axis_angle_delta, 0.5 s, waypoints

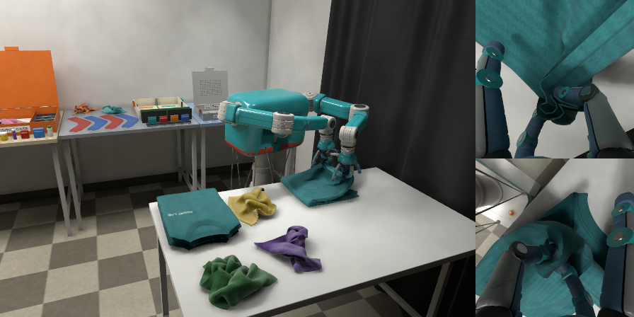R 345 140 914, 2 12 -99, 98 -19 0, 2, tips 0 -9 120, 84 0 118, 0 7 119, -75 0 122. L 514 103 913, 2 12 -99, -98 20 0, 1, tips 0 8 120, 76 0 122, 0 -7 119, -76 0 122. Base. Camera 1490 -1160 1615, -77 51 -39, 54 84 3

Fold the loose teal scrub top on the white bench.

right position: 0.3 1.8 -4.9; rotation: -1.00 -0.02 0.01 1.3; gripper: 0.0; thumb: 0.0 1.7 -1.2; index: 0.0 0.0 0.0; middle: 0.0 -2.4 -1.8; ring: -0.1 0.0 0.0
left position: 0.3 1.6 -4.9; rotation: -0.99 0.08 -0.06 1.4; gripper: 0.0; thumb: 0.0 -1.8 -1.3; index: 0.0 0.0 0.0; middle: 0.0 2.4 -1.9; ring: 0.0 0.0 0.0
base: 0.0 0.0 0.0
